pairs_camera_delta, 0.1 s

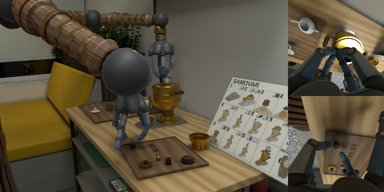R -48 161 1070, 4 98 22, 95 3 -31, 39, tips 0 -29 179, 146 0 157, 0 30 179, -146 0 157. L 95 -113 1427, 4 98 22, 99 -6 8, 7, tips 0 13 179, 13 1 179, 0 -13 179, -13 1 179. Base. Camera 451, -4 -98 -22

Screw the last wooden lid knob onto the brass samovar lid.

R: position x=+0 y=+0 z=+0 grip=+1 thumb thumb_x=+0 thumb_y=+0 thumb_z=+0 index index_x=+0 index_y=+0 index_z=+0 middle middle_x=+0 middle_y=+0 middle_z=+0 | L: position x=+0 y=+3 z=+2 rotation rx=+0.6 ry=+17.0 rz=+3.9 grip=-2 thumb thumb_x=+0 thumb_y=-1 thumb_z=+0 index index_x=-3 index_y=+1 index_z=-2 middle middle_x=+0 middle_y=+1 middle_z=-1 ring ring_x=+3 ring_y=-2 ring_z=-1
